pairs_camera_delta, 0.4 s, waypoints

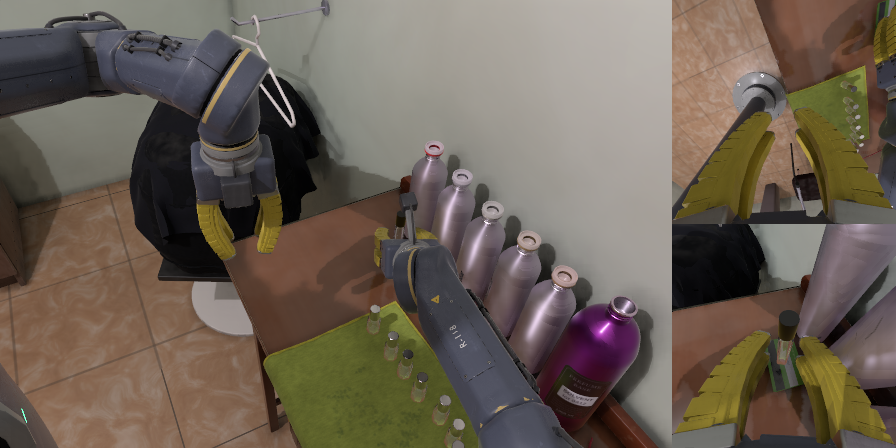R 113 29 972, -5 -20 98, 100 0 5, 35. L -120 25 711, -2 71 71, 98 -14 16, 28. Camera 756, 2 -71 -71

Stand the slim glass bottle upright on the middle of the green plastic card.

R: position x=+4 y=+9 z=-76 rotation rx=-0.1 ry=+0.0 rz=+0.0 grip=-1 | L: position x=+0 y=+0 z=+0 grip=-1
